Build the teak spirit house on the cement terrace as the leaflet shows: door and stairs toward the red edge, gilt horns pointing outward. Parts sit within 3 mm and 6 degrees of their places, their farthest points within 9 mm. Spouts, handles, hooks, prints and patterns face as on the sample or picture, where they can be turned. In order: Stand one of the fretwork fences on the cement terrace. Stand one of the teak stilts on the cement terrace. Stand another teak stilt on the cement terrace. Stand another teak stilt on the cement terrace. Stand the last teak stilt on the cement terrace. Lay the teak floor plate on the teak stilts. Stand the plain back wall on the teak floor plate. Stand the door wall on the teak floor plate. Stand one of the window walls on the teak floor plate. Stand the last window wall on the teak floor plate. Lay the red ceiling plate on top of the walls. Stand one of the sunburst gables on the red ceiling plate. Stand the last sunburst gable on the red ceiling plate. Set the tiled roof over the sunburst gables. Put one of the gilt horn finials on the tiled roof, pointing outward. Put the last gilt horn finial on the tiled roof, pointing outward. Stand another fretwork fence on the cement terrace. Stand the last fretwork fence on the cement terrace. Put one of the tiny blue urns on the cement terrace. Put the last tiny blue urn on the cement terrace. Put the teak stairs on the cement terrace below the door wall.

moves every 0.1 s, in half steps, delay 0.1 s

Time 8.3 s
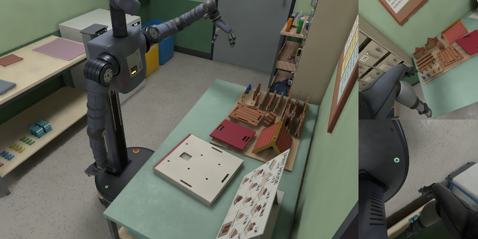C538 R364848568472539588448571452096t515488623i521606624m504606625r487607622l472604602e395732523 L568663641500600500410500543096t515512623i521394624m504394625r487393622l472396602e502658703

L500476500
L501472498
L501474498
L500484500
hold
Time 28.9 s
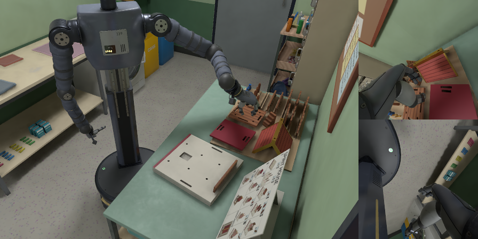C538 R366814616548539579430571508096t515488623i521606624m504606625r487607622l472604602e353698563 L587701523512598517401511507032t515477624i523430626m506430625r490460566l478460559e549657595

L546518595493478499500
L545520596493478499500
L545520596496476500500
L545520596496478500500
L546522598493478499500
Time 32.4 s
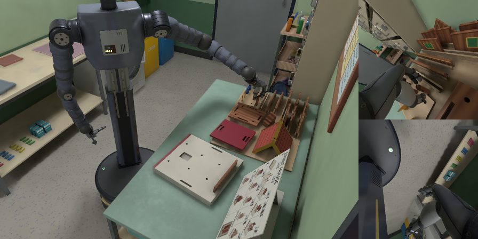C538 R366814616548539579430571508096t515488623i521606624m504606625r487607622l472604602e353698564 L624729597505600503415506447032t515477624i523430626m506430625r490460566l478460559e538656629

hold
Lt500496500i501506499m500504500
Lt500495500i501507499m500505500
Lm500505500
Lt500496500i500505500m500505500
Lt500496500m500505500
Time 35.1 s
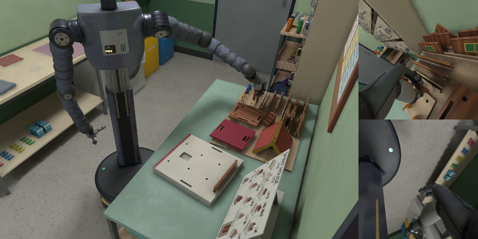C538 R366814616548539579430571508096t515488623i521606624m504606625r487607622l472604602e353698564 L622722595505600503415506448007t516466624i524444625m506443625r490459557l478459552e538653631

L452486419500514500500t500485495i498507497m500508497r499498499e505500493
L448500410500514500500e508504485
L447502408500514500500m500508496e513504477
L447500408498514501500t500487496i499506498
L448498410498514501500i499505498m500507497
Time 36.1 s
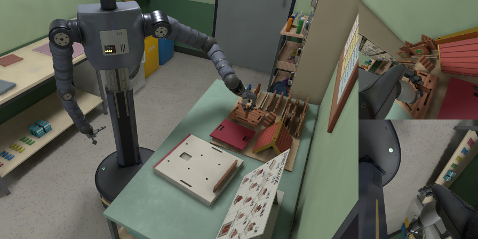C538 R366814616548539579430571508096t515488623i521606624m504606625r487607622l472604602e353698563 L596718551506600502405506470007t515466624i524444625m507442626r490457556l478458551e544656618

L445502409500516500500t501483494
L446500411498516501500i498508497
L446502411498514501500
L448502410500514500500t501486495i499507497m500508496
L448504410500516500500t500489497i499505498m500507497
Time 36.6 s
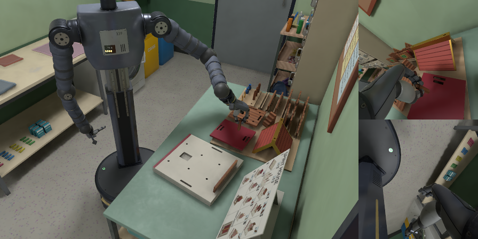C538 R366814616548539579430571508096t515488623i521606624m504606625r487607622l472604602e353698564 L581718526506600501402506484007t515465624i523444625m506443626r490457556l478458551e543666602

L448504410498516501500
L446506411498514501500
L446506411500514500500
L445506409500514500500e476516425
L445506409498514501500
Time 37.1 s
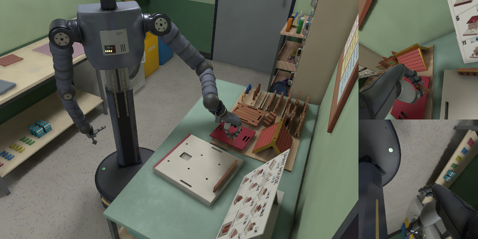C538 R366814616548539579430571508096t515488623i521606624m504606625r487607622l472604602e353698564 L565720498506600501400506499007t515466624i524444625m506443626r490457556l478458551e536674582

L448506410498514501500
L450504415500514500500
L455504424499514498500
L465504444497510499500
L478502467498506501500
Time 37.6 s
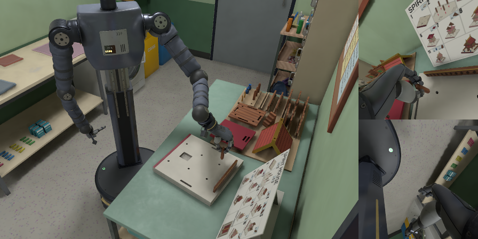C538 R366814616548539579430571508096t515488623i521606624m504606625r487607622l472604602e353698563 L551721475506600499401506512007t515466624i524444625m506443626r490457556l478458551e528677562

L490500485
hold
hold
hold
hold
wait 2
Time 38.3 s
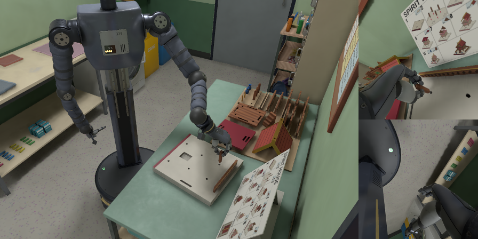C538 R366814616548539579430571508096t515488623i521606624m504606625r487607622l472604602e353698563 L549721472506600499401506514007t515466624i524444625m506443626r490457556l478458551e526677558

L499500503
hold
L500500500
hold
L499504498502500499500
L501512497503500501500
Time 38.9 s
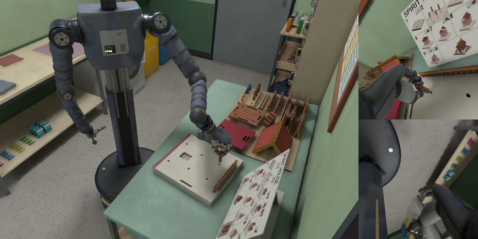C538 R366814616548539579430571508096t515488623i521606624m504606625r487607622l472604602e353698563 L549722473506600499401506514007t515466624i524444625m506443626r490457556l478458551e526677558

L501518497503500501500
L502518499
L500516500
L500516500
L501518502t501487496
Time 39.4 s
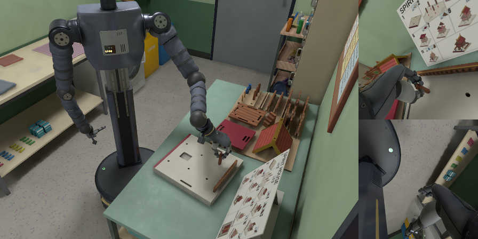C538 R366814616548539579430571508096t515488623i521606624m504606625r487607622l472604602e353698563 L550725472506600500401506514007t515466624i524444625m506443626r490457556l478458551e524677557

L501522502t501485495m499508496
L501526502t501483494i499506498m499509496
L501524502
L499522503
hold
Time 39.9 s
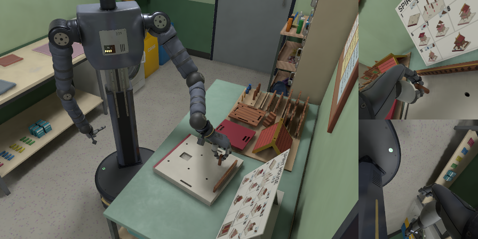C538 R366814616548539579430571508096t515488623i521606624m504606625r487607622l472604602e353698563 L550728472506600500401506514006t515465624i524444625m506443625r490457556l478458551e523678557

L502518504
L502514504
L502512504
hold
hold
L501508502t500492498i499504499m500505498
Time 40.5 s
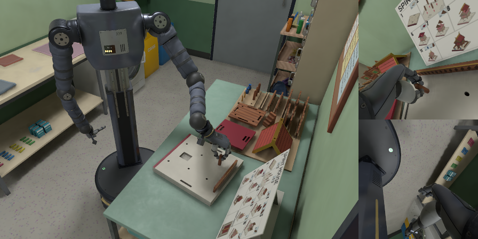C538 R366814616548539579430571508096t515488623i521606624m504606625r487607622l472604602e353698563 L549728472506600500401506514006t515465624i524444625m506443625r490457556l478458551e523678557

L501506502t500501500i500501500m500501500
L502504499500500500500t500502500i500499500m500499500
L500500500t500502500i500497500m500497500
L500486500t500502500i500495500m500496500
L501468502t500507500i501490500m500491500r500501502l500501501e513488500
L504442507t500510500i500488500m500489500r501503503l501502505e522484504
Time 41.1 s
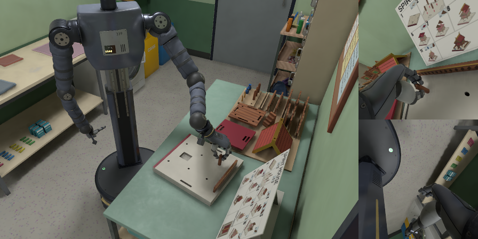C538 R366814616548539579430571508096t515488623i521606624m504606625r487607622l472604602e353698563 L549727472506600500401506514012t515468624i524441625m506440625r490457556l478458551e524678557

L510426519500498500500t500507500i499491500m501492500r500501505l500501503e527484513
L525446548500494500500r500501503l501502504e534490538
L542478579500490500500r500499505l501502503
L548498594500488500500r500501505
L549502596500488500500r500501505l500500502
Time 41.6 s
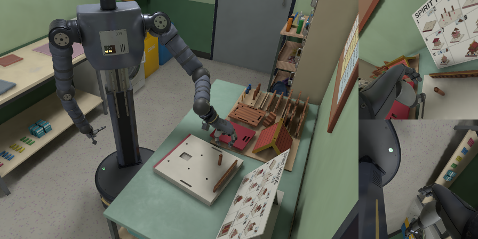C538 R366814616548539579430571508096t515488623i521606624m504606625r487607622l472604602e353698563 L555714482506600500401506510032t515477624i523430625m506430625r490459561l479461556e532675566

L549502596502488499500r500500502
L550502594502488499500r500500501l500500501
L548502594500488500500l501500501e531472583
L548502594500488500500
L550500594500490500500
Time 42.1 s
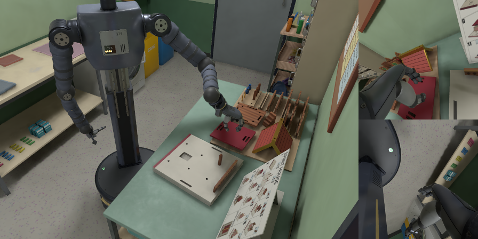C538 R366814616548539579430571508096t515488623i521606624m504606625r487607622l472604602e352698563 L568714508507600501400507498032t515477624i523430625m506430625r490460566l479462559e540671589

L550502594500490500500
L548502594500488500500
L548500594502488499500
L548500594502488499500
L548502594500488500500e502450567
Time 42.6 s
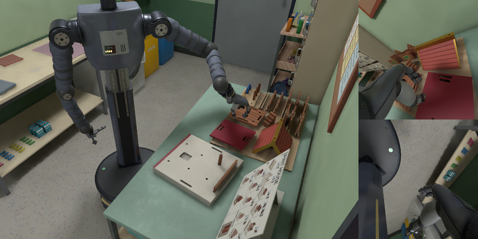C538 R366814616548539579430571508096t515488623i521606624m504606625r487607622l472604602e352698563 L582714535507600501401507488032t515477624i523430625m506430625r490460566l479461559e545659611

L548502594500488500500
L549502596502488499500
L549502596502488499500
L549502596500488500500
L547502597500488500500
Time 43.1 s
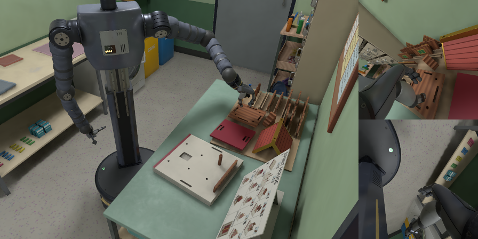C538 R366814616548539579430571508096t515488623i521606624m504606625r487607622l472604602e352698563 L594715558506600502403506478032t515477624i523430625m506430625r490460566l479461559e542651629

L547502597502488499500e472496540
L548502594502488499500
L550502594502488499500e467518527
L548502594500488500500e468520521
L547502593500488500500e477510517
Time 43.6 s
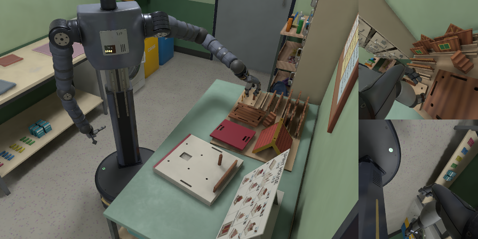C538 R366814616548539579430571508096t515488623i521606624m504606625r487607622l472604602e352698563 L609715587506600503406506466032t515477624i523430625m506430625r490460566l479461559e533652640

L548502594501490497500e480518509
L548502594501490497500e484518504
L547502593500488500500e496502502
L547500593500488500500e506490499
L545500589502488499500e512488496
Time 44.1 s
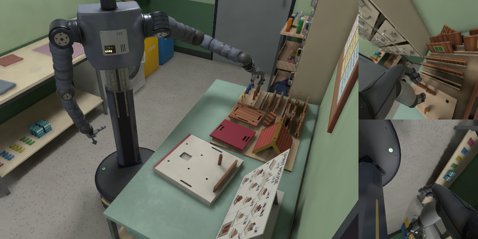C538 R366814616548539579430571508096t515488623i521606624m504606625r487607622l472604602e352698563 L622716613505600503410506457032t515477624i523430625m506430625r490460566l479461559e529655642

L542502582502490499500
L530500561501492497500
L519498535
L508500516500498500500
hold
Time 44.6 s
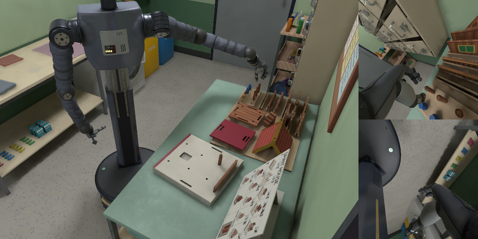C538 R366814616548539579430571508096t515488623i521606624m504606625r487607622l472604602e353698563 L632716632506600503414507450032t515477624i523430625m506430625r490460566l479461559e532653640

hold
hold
hold
L504510498502496499500
L507524496502492499500
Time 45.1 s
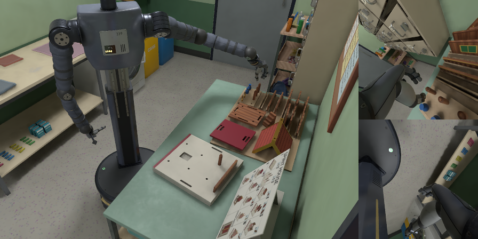C538 R366814616548539579430571508096t515488623i521606624m504606625r487607622l472604602e353698563 L632717632505600503414506449032t515477624i523430625m506430625r490460566l479461559e532652640

L508540494500492500500
L504550495
L502544499
L498532501
L498518501
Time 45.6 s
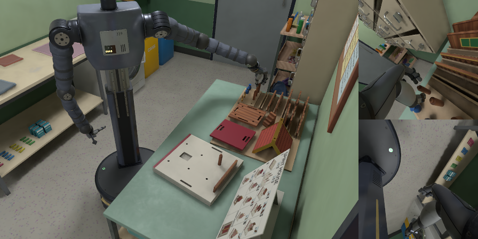C538 R366814616548539579430571508096t515488623i521606624m504606625r487607622l472604602e353698563 L634727631505600504417506445032t515477624i523430625m506430625r490460566l479461559e535657634

hold
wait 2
Lt500495500i500505500m500505500
hold
Li500505500m500505500
Lt500496500i500505500m500506500
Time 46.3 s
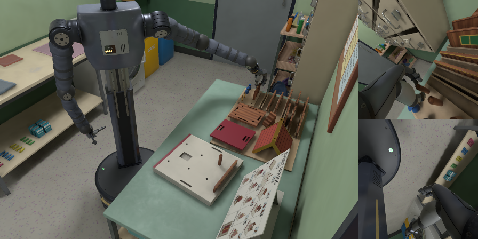C538 R366814616548539579430571508096t515488623i521606624m504606625r487607622l472604602e353698563 L634729631505600504417507445025t515473624i523433625m506433626r490460566l479461559e535658633

Lt500496500i500505500m500505500
Lt500496500i500505500m500506500
Lt500496500i500505500m500506500
Lt500496500i500505500m500506500
Lt500501500i500505500m500503500
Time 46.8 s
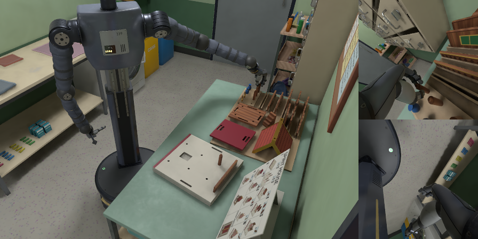C538 R366814616548539579430571508096t515488623i521606624m504606625r487607622l472604602e353698563 L634729631505600504417507445012t515468624i524440625m507441626r490460566l479461559e535658633

Li500506500m500500499
Lt500494498i500502499m500504498
Lt501485496i499503498m499506497r500500498l500499499
Lt502483495m499507497r500500497l500500497
Lt502486496i499505498l501500497
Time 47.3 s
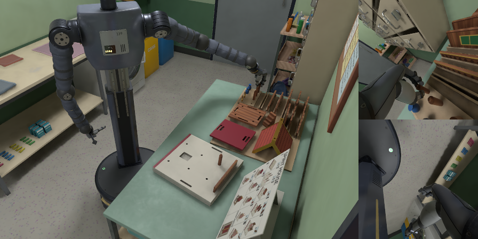C538 R366814616548539579430571508096t515488623i521606624m504606625r487607622l472604602e353698563 L634729631505600504417507445009t515468624i524444625m507444625r490460566l479461559e535658633

Lm500507497r500500497l501500497
Lt500488497r500500497
Ll500500498
Lr500500497l500500498
hold
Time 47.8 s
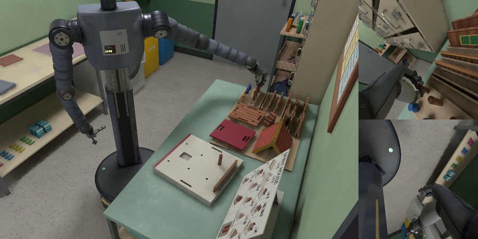C538 R366814616548539579430571508096t515488623i521606624m504606625r487607622l472604602e353698563 L634729631505600504417507445008t516466624i524443625m506444625r490460561l479461555e535658633

Lr500499497l500499498
L500492500
L500476500
L500452500i498506498r499499498l500499499
L499424498500502500500e495466532
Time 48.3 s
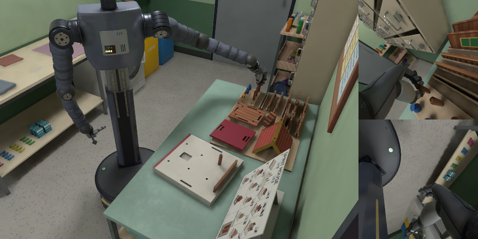C538 R366814616548539579430571508096t515488623i521606624m504606625r487607622l472604602e353698563 L634725631505600504417507445008t515466625i524444625m506444625r490459558l479460552e535657634

L495408491500506500500
L488406477500512500500t501487496m499508497r500498499l500499499e480486531
L474428455500516500500t501485495i499507497m499509496e476508522
L460464429500516500500t501483494i499508497e472532508
L450494411501514502500t501482494m500510496e476536497
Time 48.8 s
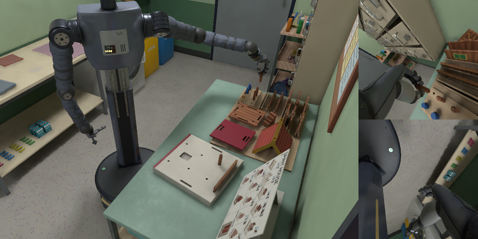C538 R366814616548539579430571508096t515488623i521606624m504606625r487607622l472604602e353698563 L630704624506600503412507454007t515466624i524444625m506444626r490457556l478458551e530652642

L446504404501516502500m500510495e483526498
L449516405500516500500e487518498
L450530411498516501500e492520493
L452542414498514501500e495520487
L456548422500512500500
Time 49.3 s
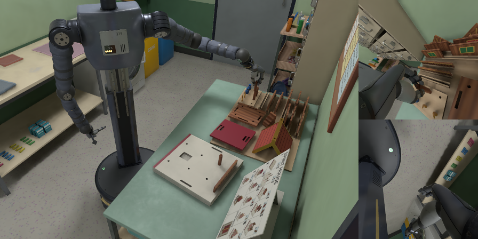C538 R366814616548539579430571508096t515488623i521606624m504606625r487607622l472604602e353698563 L616708599506600503406507467007t516466624i524444625m507444626r490457556l478458550e526659641

L465542435500510500500
L476528456498506501500
L488516477498504501500
L494506494
hold
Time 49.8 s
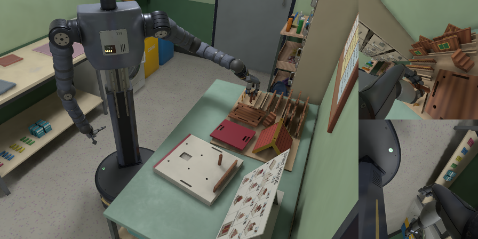C538 R366814616548539579430571508096t515488623i521606624m504606625r487607622l472604602e353698564 L609716586507600502404507473007t516466624i524444625m507444626r490457556l478458550e525664637

L500500500
hold
Le495510496
Le483534484
Le473550471
Le470554464
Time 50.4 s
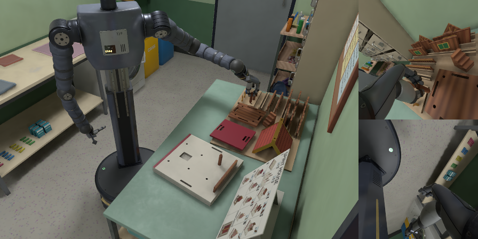C538 R366814616548539579430571508096t515488623i521606624m504606625r487607622l472604602e353698563 L609717586506600502404507473007t516466624i524444625m507444626r490457556l478458550e523667636

Le472552460
Le478540467
L498500501
hold
hold
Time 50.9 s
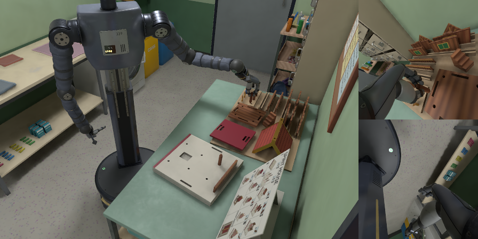C538 R366814616548539579430571508096t515488623i521606624m504606625r487607622l472604602e353698563 L609716586506600502404507473007t516466624i524444625m507444626r490457556l478458550e517678628

hold
L494494489500502500500
L487484475500506500500
L475472452500510500500
L465462435501512502500
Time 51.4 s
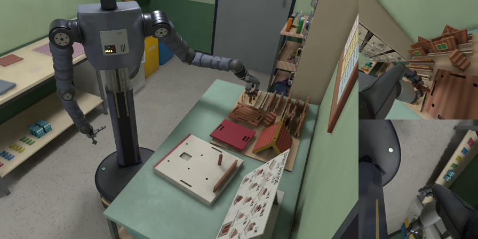C538 R366814616548539579430571508096t515488623i521606624m504606625r487607622l472604602e353698563 L608716585507600502404507474007t516466624i524444625m507444626r490457556l478458550e517678628

L460454424501514502500
L455452420500516500500
L454456418498518501500
L454460418499518503500
L454464414501518502500
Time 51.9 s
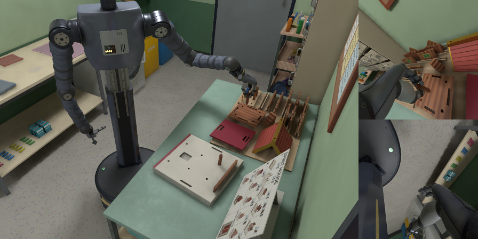C538 R366814616548539579430571508096t515488623i521606624m504606625r487607622l472604602e353698563 L597704566507600501401507487007t516466624i524444625m507444626r490457556l478458550e521679623

L452472410500516500500e529496462
L451480408498516501500
L450488411498518501500
L449494409498518501500
L449498409498516501500
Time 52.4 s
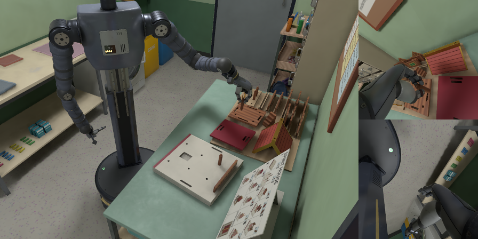C538 R366814616548539579430571508096t515488623i521606624m504606625r487607622l472604602e353698563 L583696539506600500400506505007t516466624i524444625m507444626r490457556l478458550e528679612

L449500409500516500500
L449500409501518502500
L448500407499518503500
L448500407498518501500
L449502409498516501500e497502431
